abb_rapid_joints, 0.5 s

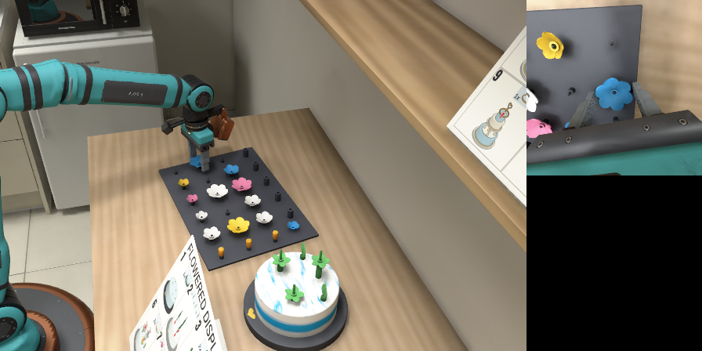R joints -34 7 105 0 68 3, 595 360 33, 0 0 -100, -51 86 0, 60. Camera 670 -948 982, 7 79 -61, 100 -8 1
MoveAbsJ [-34.0,6.9,105.3,-0.1,67.6,3.2], vmax, fine, tool0;
g_MoveTo 60.2;

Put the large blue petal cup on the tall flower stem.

MoveAbsJ [-34.0,7.0,105.2,-0.1,67.7,3.2], vmax, fine, tool0;
g_MoveTo 52.6;
